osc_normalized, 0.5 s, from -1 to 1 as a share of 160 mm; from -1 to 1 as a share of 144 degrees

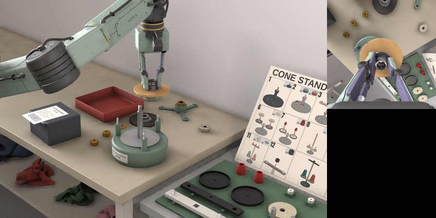R 584 -308 1008, 1 0 -100, 83 -56 1, 25. Base. Camera -433 -1293 1571, 67 62 -42, 69 -73 2

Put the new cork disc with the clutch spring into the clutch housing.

[-0.300, -0.054, -0.091, 0.000, -0.001, 0.002, 0.72, 0.000, 0.000, 0.000]
